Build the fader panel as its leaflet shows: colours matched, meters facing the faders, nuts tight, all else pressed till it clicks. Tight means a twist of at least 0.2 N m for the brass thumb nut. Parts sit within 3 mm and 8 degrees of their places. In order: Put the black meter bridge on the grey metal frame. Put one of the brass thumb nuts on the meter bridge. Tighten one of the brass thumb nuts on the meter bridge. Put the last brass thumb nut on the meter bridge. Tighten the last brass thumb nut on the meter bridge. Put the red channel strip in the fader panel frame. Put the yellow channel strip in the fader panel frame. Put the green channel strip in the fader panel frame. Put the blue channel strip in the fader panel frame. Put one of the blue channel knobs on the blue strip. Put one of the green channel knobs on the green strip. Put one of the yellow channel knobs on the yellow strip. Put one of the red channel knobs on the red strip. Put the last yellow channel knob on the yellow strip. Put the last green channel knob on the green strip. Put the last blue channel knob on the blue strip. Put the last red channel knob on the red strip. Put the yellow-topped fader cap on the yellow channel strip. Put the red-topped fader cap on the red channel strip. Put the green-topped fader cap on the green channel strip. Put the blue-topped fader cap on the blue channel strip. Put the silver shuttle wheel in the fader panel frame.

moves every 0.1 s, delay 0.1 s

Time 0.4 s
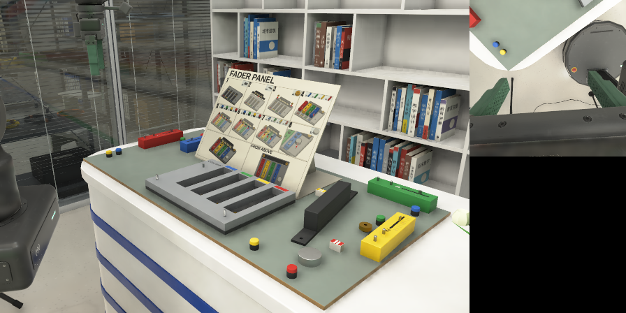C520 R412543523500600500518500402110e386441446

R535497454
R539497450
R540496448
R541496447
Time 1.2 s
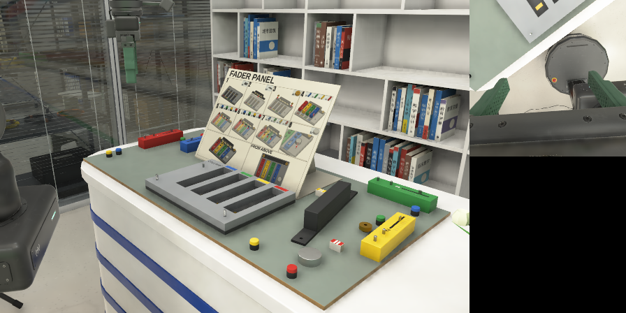C520 R444541481499600501518501402110e387437425

R541497447
R541497447
R541497447
R541497447
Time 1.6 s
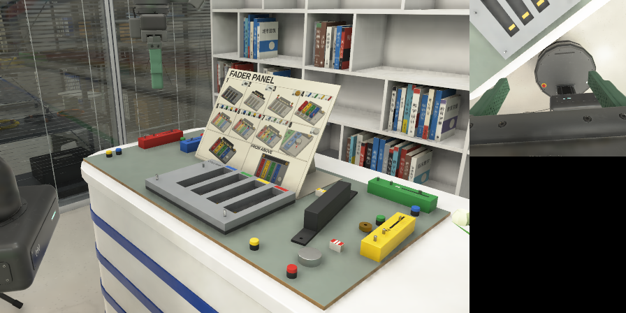C520 R462539458499600501518501402110e388437422

R541497447
R542496447
R542496447
R541497447
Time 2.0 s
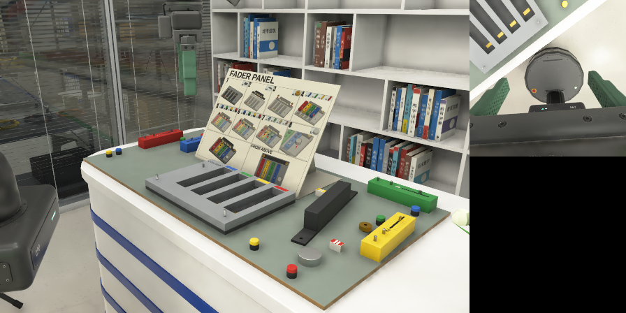C520 R480538436499600501518501402110e396438423

R539497449
R537497452
R529498462
R519499475
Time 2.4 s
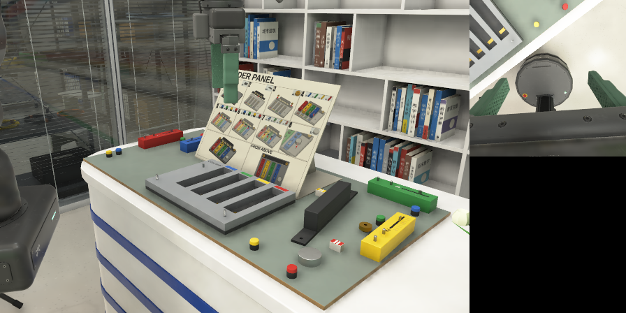C520 R496537414499600501518501402110e410441421

R510499487
R504498495
R500499499
hold
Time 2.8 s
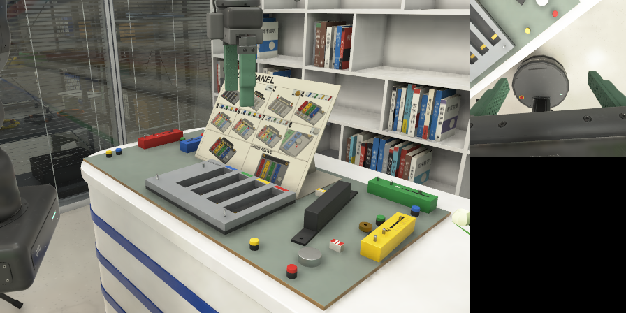C520 R500537409500600500518500402110e415442420

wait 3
R498499501
hold
R499499500
hold
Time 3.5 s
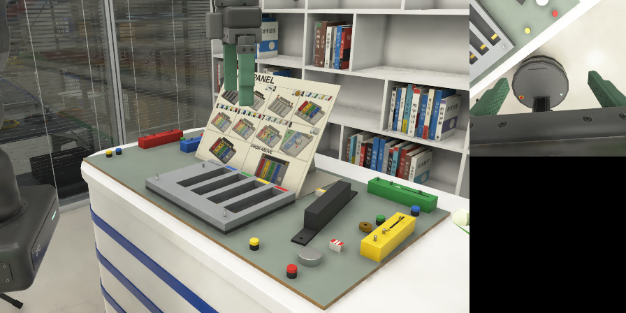C520 R500536410500600500518500402110e415442420

hold
B500500501
R499499500500499500500 B502502509
B504504522
B507507536
B509510548
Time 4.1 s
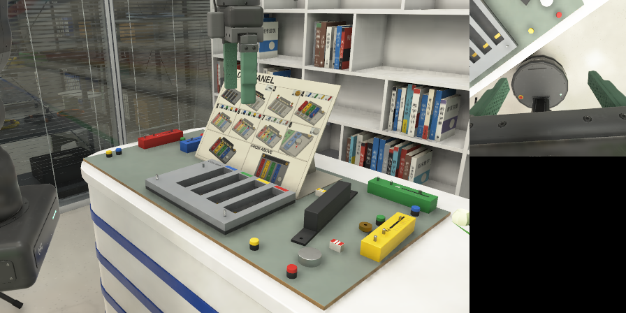C520 R501536417500600500523500403110e416442425

B511512559
R499500501 B513513567
B514514572
B514514573
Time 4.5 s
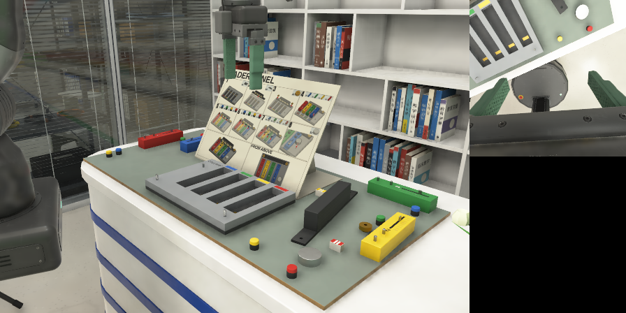C520 R502536443500600500538500408110e417442436

B513514571
B512514567
B511512560
B509510549
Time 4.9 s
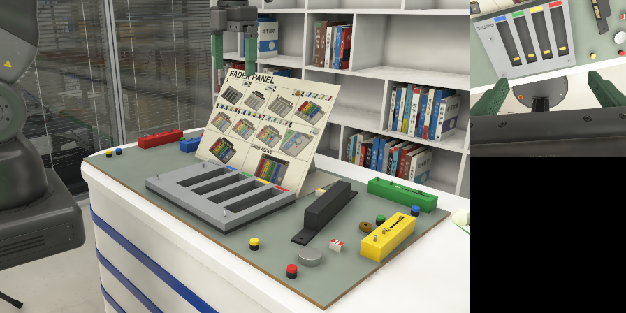C520 R498537478500600500557500418110e416442453

B507507537
B504504523
hold
hold
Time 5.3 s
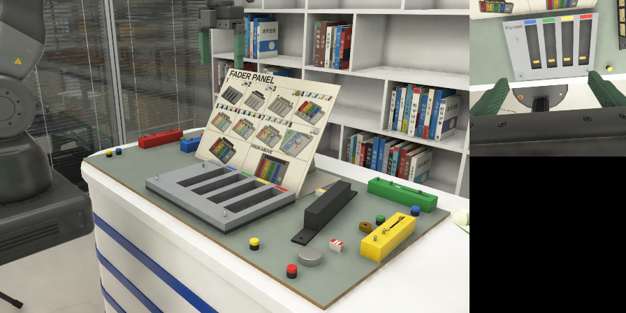C520 R491537497500600500567500425110e413442463

hold
hold
hold
R500500499500500500460
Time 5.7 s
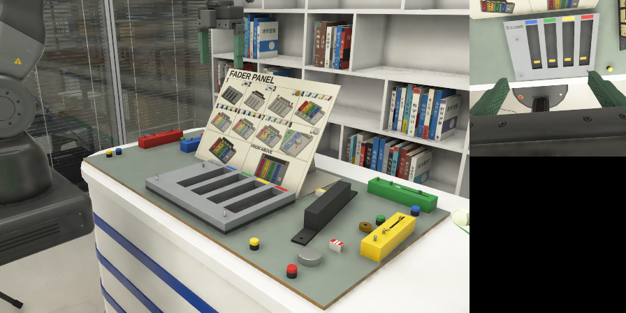C520 R491537497500600500567500425110e413442462

R503504495500500500460
R507510490500499500460
R515519481500498500500
R522528473500497500460
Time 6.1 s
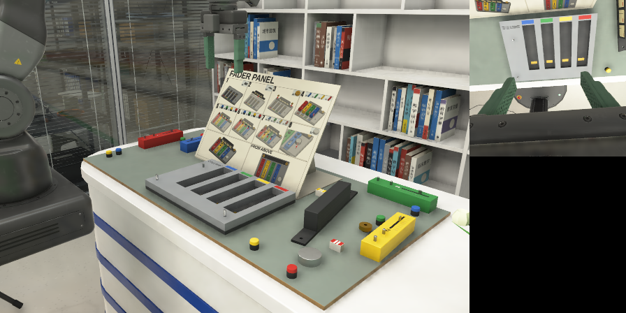C520 R494540494500600500567500426078e415443463

R527535467500496500478
R529537465500496499500
R530538463500496499500
R531538463500496499500
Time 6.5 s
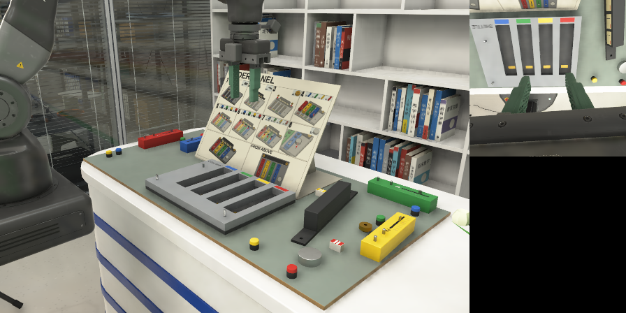C520 R508557478499600500572501431048e432449463

R531539463500496499500
R530539463500496499500
R531538463500496499500
R531538463499496500500
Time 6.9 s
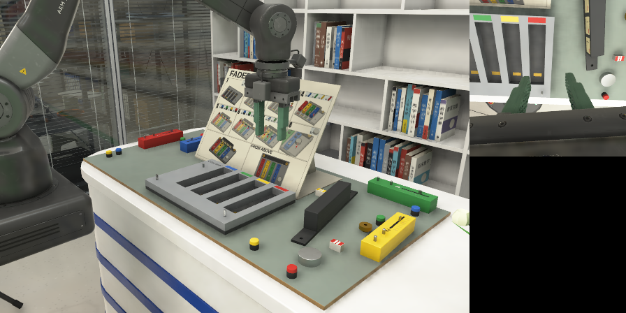C520 R522575462500600501576501435048e449459460

R530538463499495500500
R530538464500495499500
R526538468500497499500
R520536475499498499500
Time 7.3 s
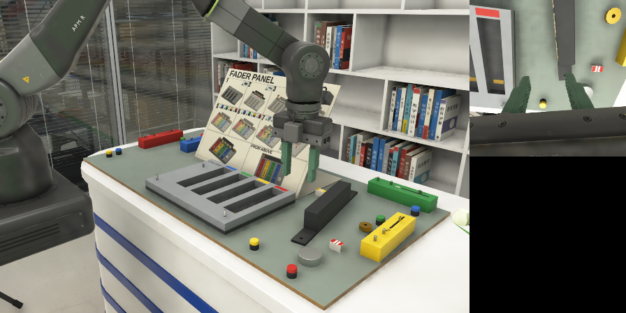C520 R533590448499600500580501440048e462469455

R511527486
R504518495500499499500
R500508499
R499502500
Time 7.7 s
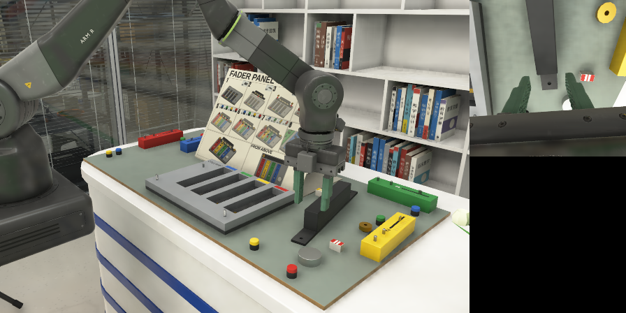C520 R538601442499600500581501441048e471478452

hold
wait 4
R499499501
hold
hold
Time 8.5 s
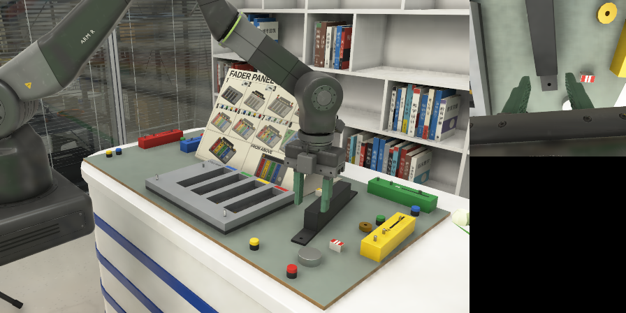C520 R538601443500600500581500441048e471479452

hold
R503499506
R508500513
R515502523
R521503531
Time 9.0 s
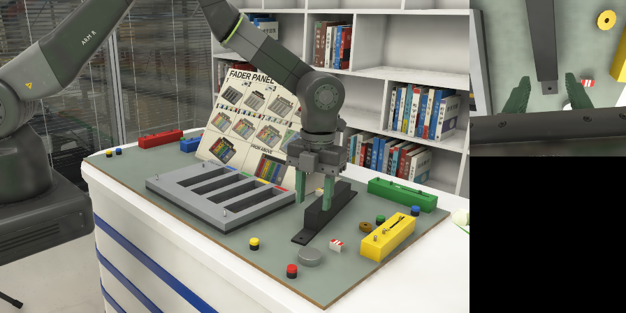C520 R541602446500600500581500441048e473481455

R522504534
R521506531
R515511521500500499500
R508516512
